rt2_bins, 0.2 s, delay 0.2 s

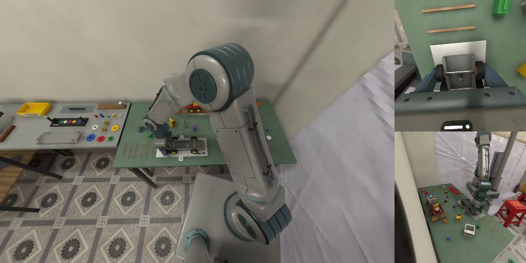R 262 430 31, 0 0 -100, 95 31 0, 87. Base. Camera -9 187 674, 52 14 -84, 28 -96 1

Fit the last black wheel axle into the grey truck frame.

0 128 128 127 129 128 128 14 128 128 128
